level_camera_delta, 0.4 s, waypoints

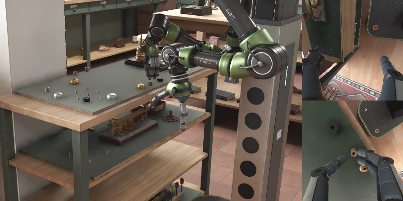R 9 506 1902, 0 100 1, 43 1 -90, 22, tips 0 -20 145, 12 19 146, -12 19 146. L 75 573 1580, -31 92 23, 74 39 -55, 126, tips 0 75 145, 12 -74 147, -12 -74 147. Base. Camera 565, 1 31 95, 100 -3 0

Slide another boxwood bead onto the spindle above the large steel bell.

R500523500499500500501t500500500i500500500m500500500 L500500500 B500500500
